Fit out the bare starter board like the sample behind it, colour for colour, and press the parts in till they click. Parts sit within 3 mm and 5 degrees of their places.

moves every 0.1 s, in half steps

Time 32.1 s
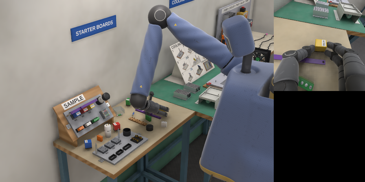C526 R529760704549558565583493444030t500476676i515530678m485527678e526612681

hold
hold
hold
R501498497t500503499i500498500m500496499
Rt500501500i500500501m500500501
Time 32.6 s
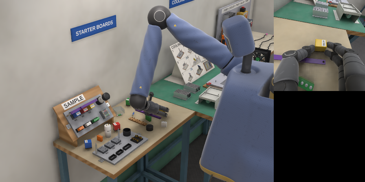C526 R529760703549558565582493444031t500475677i515530678m485527678e526612681

Rt500499500i500502500m500502500
Rt500497500i500503500m500503500
Rt500496499i500504499m500504499
Rt500489500i500507500m500507500
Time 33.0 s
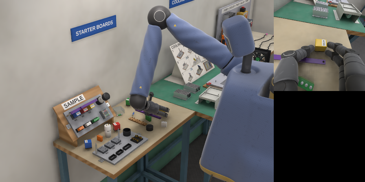C526 R529761703549558565582493444038t500472676i515533678m485531678e526612681

Rt500491500i500504500m500505500
Ri500501500
hold
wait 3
R495488489
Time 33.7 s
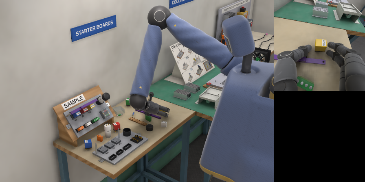C526 R529761703549558565582493444049t500464676i515536678m485535678e526612681

R488474481
R479458470e508472466
R473448462498500501500i500501501m500499500
R476446464495500504500t500503499i500498500m500497499
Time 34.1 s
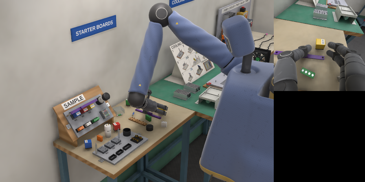C526 R525753698549559565582493444049t500464676i515536678m485535678e528607675

R484454477489500509500t500501500m500499500
R498466494478502516500t500504499i500497499m500497499e563436547
R509474507472502521500t500499500i500499500m500501500e588432584
R515480515467502525500e601442616
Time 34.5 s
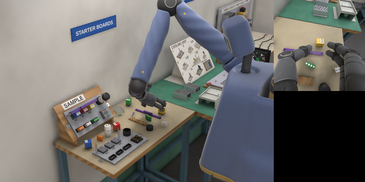C526 R524746696543571556583494444044t500466676i515534677m485533678e541594684

R516486517467500525500t500498501e608460632
R517488519466500523500e610472632
R518492516468500522500
R518492516469502524500
